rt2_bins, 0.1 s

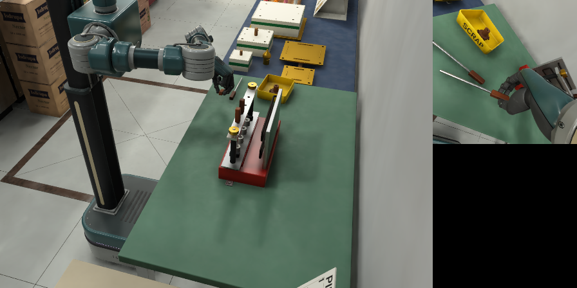R 405 151 68, 0 -20 -98, 100 -2 1, 11, tips 15 32 124, 25 57 126, 6 59 125, -10 41 61, -21 40 55. Base. Camera 733 -1131 918, -20 74 -65, 96 27 1

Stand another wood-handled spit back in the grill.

0 128 122 141 105 128 128 255 128 128 128 128 128 128 128 128 128 128 128 128 128 128 127 128 128 128
